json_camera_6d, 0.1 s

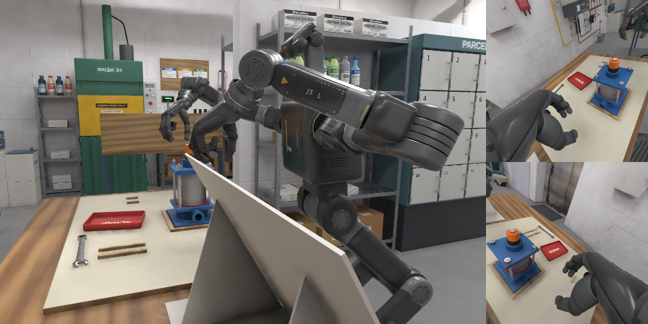R -221 -85 1173, 18 98 -7, -76 9 -65, 46, tips 15 16 124, 24 77 125, 7 77 125, -10 40 66, -21 39 60. L -57 -13 755, 5 87 49, 99 3 -15, 32, tips 15 -23 125, 23 -70 126, 6 -70 125, -10 -41 66, -22 -39 60. Base. Camera 343, 1 -99 -16
{"right": {"position": [-0.221, -0.085, 1.173], "rotation": [0.627, -0.167, -0.761, -0.758, 0.090, -0.645], "gripper": 0.046, "thumb": [0.015, 0.016, 0.124], "index": [0.024, 0.077, 0.125], "middle": [0.007, 0.077, 0.125], "ring": [-0.010, 0.040, 0.066], "little": [-0.021, 0.039, 0.060]}, "left": {"position": [-0.057, -0.013, 0.755], "rotation": [0.147, -0.487, 0.861, 0.988, 0.032, -0.150], "gripper": 0.032, "thumb": [0.015, -0.023, 0.125], "index": [0.023, -0.070, 0.126], "middle": [0.006, -0.070, 0.125], "ring": [-0.010, -0.041, 0.066], "little": [-0.022, -0.039, 0.060]}, "base": [0.000, 0.000, 0.000]}

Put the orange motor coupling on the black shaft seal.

{"right": {"position": [-0.232, -0.086, 1.204], "rotation": [0.705, -0.219, -0.675, -0.669, 0.112, -0.735], "gripper": 0.046, "thumb": [0.015, 0.016, 0.124], "index": [0.024, 0.077, 0.125], "middle": [0.007, 0.077, 0.125], "ring": [-0.010, 0.040, 0.066], "little": [-0.021, 0.039, 0.060]}, "left": {"position": [-0.058, -0.013, 0.755], "rotation": [0.146, -0.487, 0.861, 0.988, 0.031, -0.151], "gripper": 0.033, "thumb": [0.015, -0.023, 0.125], "index": [0.023, -0.070, 0.126], "middle": [0.006, -0.071, 0.126], "ring": [-0.010, -0.041, 0.065], "little": [-0.021, -0.039, 0.060]}, "base": [0.000, 0.000, 0.000]}
